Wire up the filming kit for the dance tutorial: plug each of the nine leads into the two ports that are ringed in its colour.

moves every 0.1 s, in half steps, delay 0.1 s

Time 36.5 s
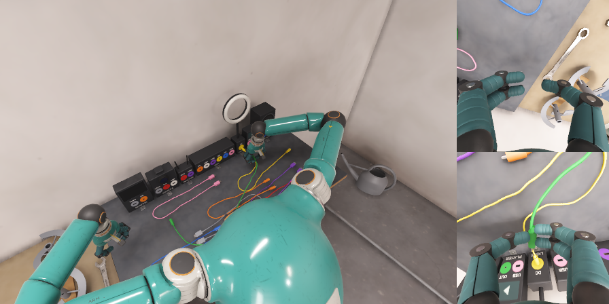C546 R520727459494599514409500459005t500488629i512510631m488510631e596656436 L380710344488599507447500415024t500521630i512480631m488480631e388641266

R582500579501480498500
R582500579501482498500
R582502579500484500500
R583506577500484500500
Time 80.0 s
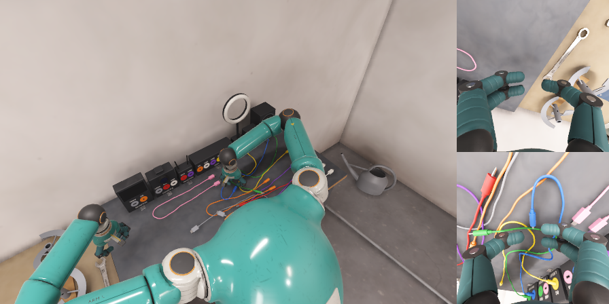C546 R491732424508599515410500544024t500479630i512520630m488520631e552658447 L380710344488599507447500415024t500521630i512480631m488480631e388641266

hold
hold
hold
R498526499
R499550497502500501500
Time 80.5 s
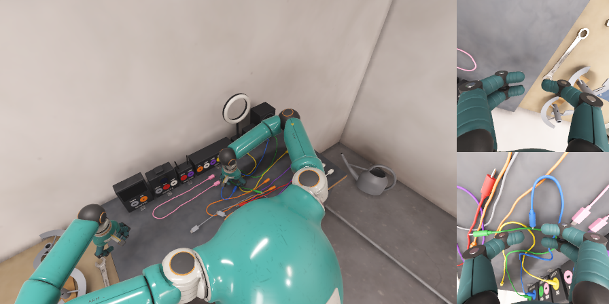C546 R491733424508598515410500544024t500479630i512520630m488520631e552658447 L380710344488599507448500415024t500521630i512480631m488480631e388641266

R499558497e488528501
R500548500t500506500i500496500m500496500
R500536500i500495500m500495500
R500524500t500506500m500495500
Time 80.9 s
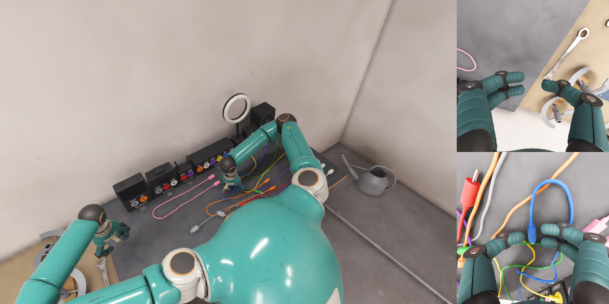C546 R491744423508598516410500544020t500481630i512518630m488518631e549664447 L380710344488599507448500415024t500521630i512480631m488480631e388641266

R500514500t500504500i500495500m500495500
Ri500496501m500495500
R504506497t500502500m500495500
Rt500498500i500497502m500495500
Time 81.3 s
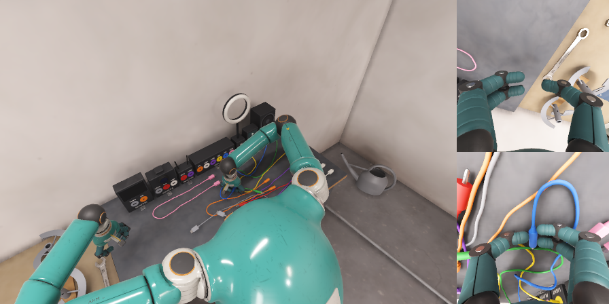C546 R490746424507598516410499544010t500486630i512513629m488513631e549666447 L380710344488599507448500415024t500521630i512480631m488480631e388641266

Rt500502498i500499500m500498498
Rt500509494i500494497m500493495
Rt500517489i500489494m500488492
Rt500517488i500487493m500487492
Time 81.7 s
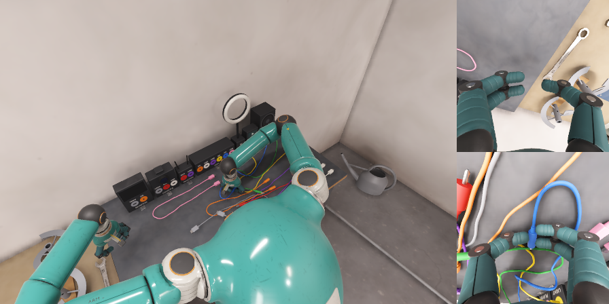C546 R490746424507598516410499544006t500487628i512511628m488510629e549666447 L380710344488599507448500415024t500521630i512480631m488480631e388641266

Rt500517489i500486494m500485492
hold
R502504496
R496500485t500517488i500485493m500484491
R491498472
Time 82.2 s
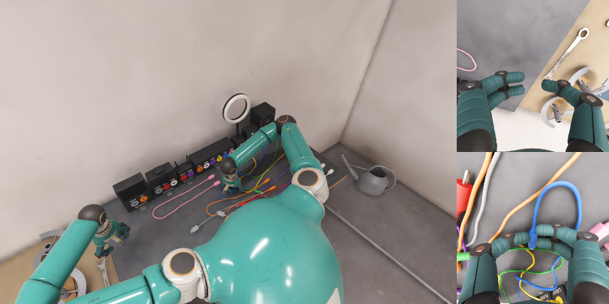C546 R490746423507598516410499544005t500488628i512511629m488510630e549666447 L380710344488599507447500415024t500521630i512480631m488480631e388641266

R484496464
R482494463t500517489i500486493
R488478479t500514491i500489494m500487493
R496460498500496500500t500513492i500489495m500488494
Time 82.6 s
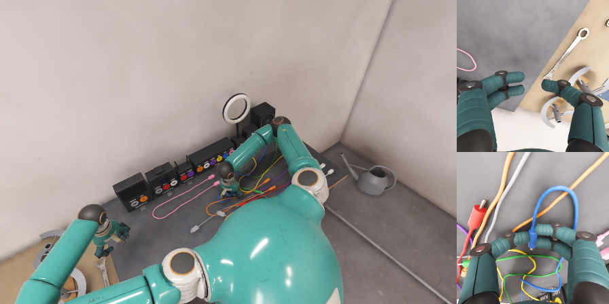C546 R488745416507598516410500544005t500488629i512510630m488510630e543667446 L380710344488599507448500415024t500521630i512480631m488480631e388641266

R503446521499484502500
R506442538497468501500
R510444558498448499500
R512452572498434499500e569456499
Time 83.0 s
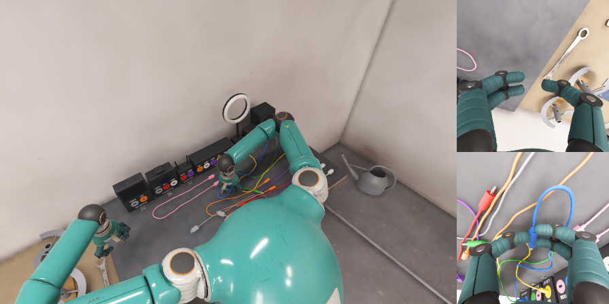C546 R488735420505599516405499533005t500488629i512510630m488510631e548660447 L380710344488599507447500415024t500521630i512480631m488480631e388641266

R513468581497426501500t500515490i500488493m500487492e575466496
R514486582498424499500t500517488i500487492m500485491
R515502585500426500500t500518487i500485491m500484490
R515514585498428499500t500519487m500483490
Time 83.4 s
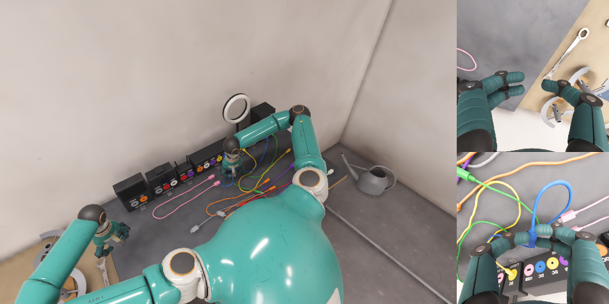C546 R490727437496599515402499480005t500488629i512510630m488510631e563653446 L380709344488599507448500415024t500521630i512480631m488480631e388640266

R510520582498438499500
R502522570501452498500
R495518548503472499500t500518487m500484490
R491514529500486500500t500515490i500488493m500487492
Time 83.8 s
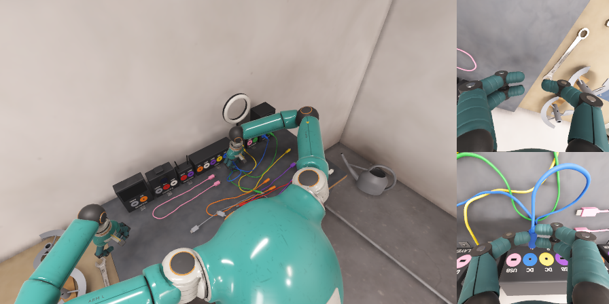C546 R492731454491599511420499440005t500488629i512510630m488510631e570656446 L380710344488599507448500415024t500521630i512480631m488480631e388640266

R493506514500494500500t500514491i500489494m500487493
R497502505
hold
hold
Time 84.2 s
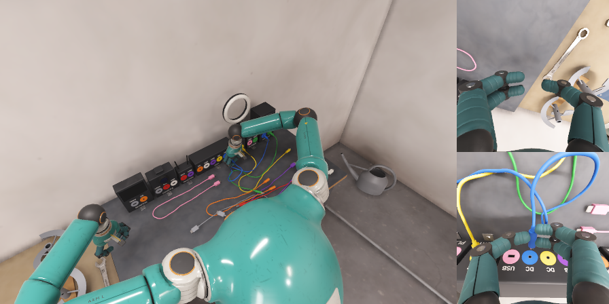C546 R490733458490599510424499434005t500488629i512510630m488510631e568657446 L380710344488599507448500415024t500521630i512480631m488480631e388640266

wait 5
R499500502
hold
R496502505
R490502517500502500500
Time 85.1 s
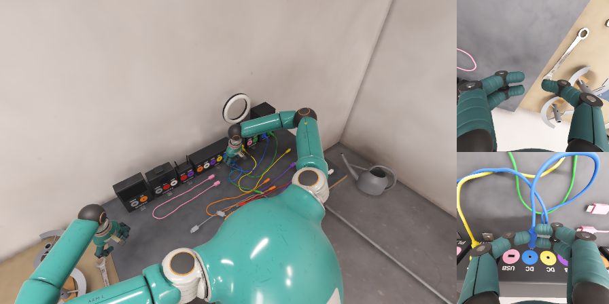C546 R490733458491599510424500435005t500488629i512510631m488510631e568657446 L380710344488599507448500415024t500521630i512480631m488480631e388640266

R485504526
R483506527500502500500
R485508522e479502503
R490512515
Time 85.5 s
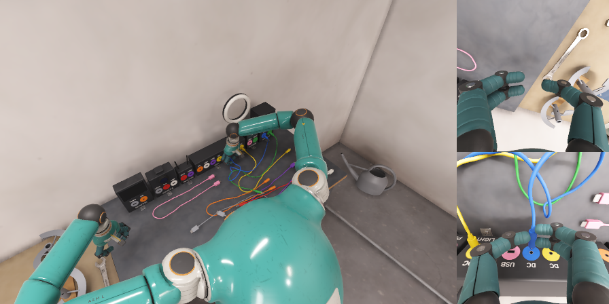C546 R487734463491599510424499436005t500488630i512510631m488510631e565658447 L380710344488599507448500415024t500521630i512480631m488480631e388640266

R494512513
R493506510
R493502510
R493502510
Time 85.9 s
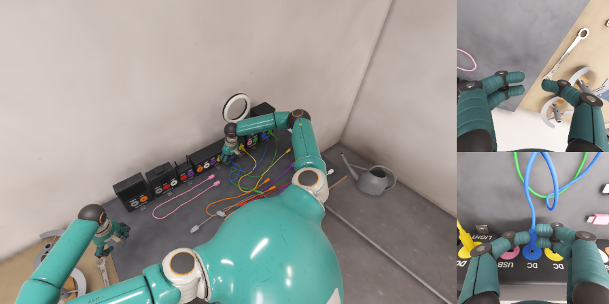C546 R486736465491599510423499436005t500488630i512510631m488510631e562659447 L380710344488599507447500415024t500521630i512480631m488480631e388641266

R494502508
R494500508
R495498511
R494498513t500516489i500487492m500485491
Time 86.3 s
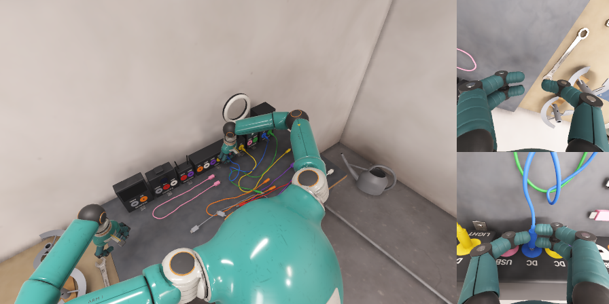C546 R484736467491599510423499436005t500488629i512510631m488510631e561660447 L380710344488599507448500415024t500521630i512480631m488480631e388641266

R492498512t500518487i500485491m500484490
R495498511t500519486i500484490m500482489
R496498509
hold
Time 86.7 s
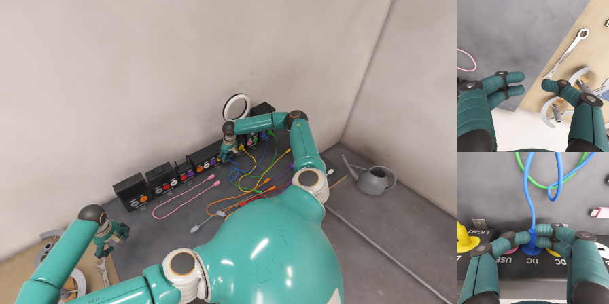C546 R484736468491599510424499435005t500488629i512510631m488510631e560660447 L380710344488599507447500415024t500521630i512480631m488480631e388641266

hold
R495498511t500520484i500483489m500481488
R491498514t500521483i500482488m500480487
R491498514
R490498515502502501500
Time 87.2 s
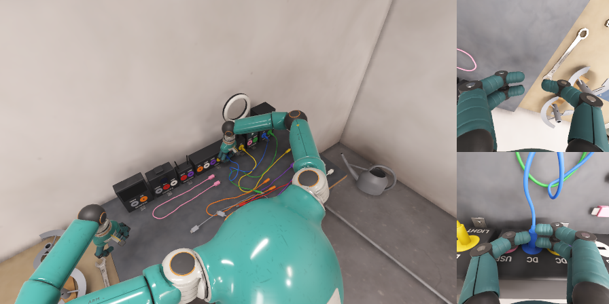C546 R483736469491599510424499436005t500489629i512510630m488510631e559660447 L380710344488599507447500415024t500521630i512480631m488480631e388641266

hold
hold
R495498511
R499498506
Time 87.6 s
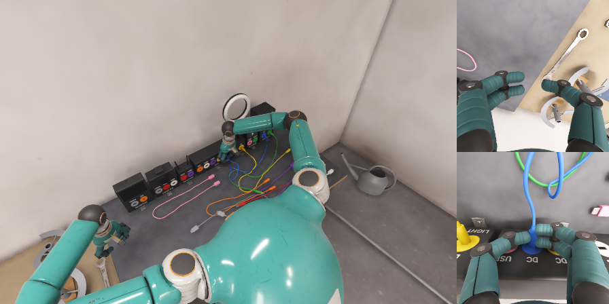C546 R483736469491599510423500436004t500489629i512510630m488510631e559661447 L380709344488599507447500415024t500521630i512480631m488480631e388641266

R498498504
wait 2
R498498504
R501498503t500515488i500488492m500487491
Rt500503497i500499498m500498497
Rt500493500i500507500m500507499
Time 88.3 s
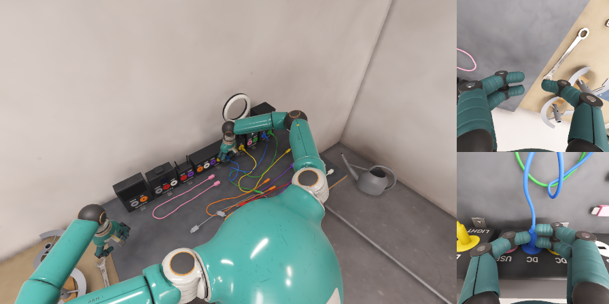C546 R483736469491599510423500436005t500488629i512510630m488510631e559660447 L380710344488599507448500415024t500521630i512480631m488480631e388641266

Rt500492501i500508500m500508500
R499500502t500491501i500508501m500508500
Rt500496500m500505500
R502498496t500499500i500501500m500501500
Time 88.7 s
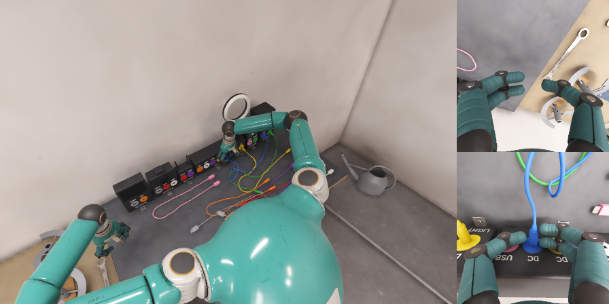C546 R483736469491599511423500436021t500480630i512518630m488518630e560660447 L380710344488599507448500415024t500521630i512480631m488480631e388640266

R508480493t500501500
R516462490t500499500i500501500m500501500
R533458496500508500500
R556468504500520500500
